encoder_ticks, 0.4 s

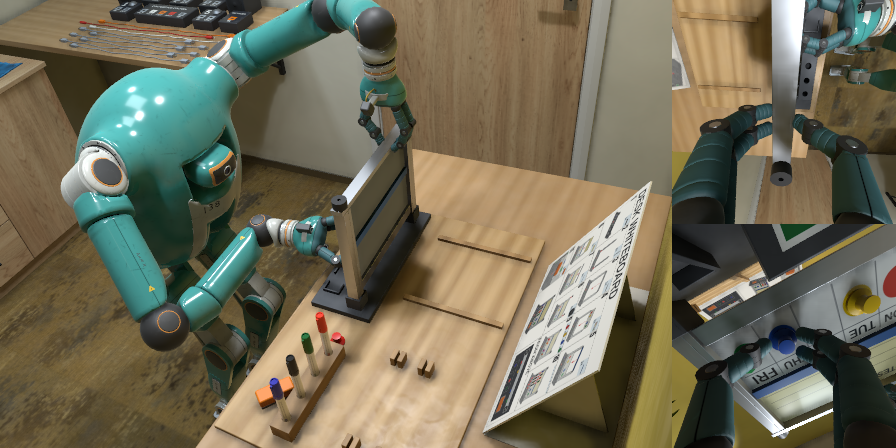R joints 60 39 -67 121 -42 -80 18, 545 -41 110, 99 14 5, -15 91 39, 26, tips 0 -22 145, 12 21 146, -12 21 146. L joints 132 43 -83 62 -68 102 -130, 564 80 284, 1 1 -100, -100 0 -1, 17, tips 0 17 144, 12 -18 146, -12 -18 146. Torso joints 432. Base. Camera 1059 -836 980, -44 62 -65, 87 48 -14
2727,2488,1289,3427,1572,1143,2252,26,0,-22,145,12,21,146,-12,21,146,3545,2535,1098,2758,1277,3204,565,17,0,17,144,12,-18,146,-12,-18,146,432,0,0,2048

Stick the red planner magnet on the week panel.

2728,2488,1289,3429,1573,1143,2251,31,0,-25,145,12,24,146,-12,24,146,3540,2533,1096,2759,1277,3202,563,3,0,-10,130,12,6,136,-12,5,136,431,0,0,2048
